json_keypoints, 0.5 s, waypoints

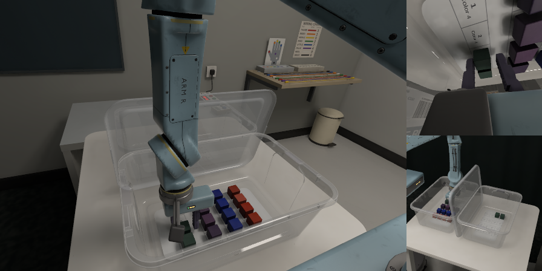R 396 208 30, -11 0 -99, -7 -100 0, 36. Base. Camera 100 298 441, 79 -37 -49, -39 -92 6
{"arm": {"points": [408.7, 207.3, 149.1, 397.7, 235.5, 29.6, 394.1, 179.7, 29.9]}, "base": [0.0, 0.0, 0.000]}

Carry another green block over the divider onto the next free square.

{"arm": {"points": [408.7, 207.3, 148.9, 396.5, 217.6, 29.5, 395.2, 197.6, 29.6]}, "base": [-0.1, 0.3, 0.000]}
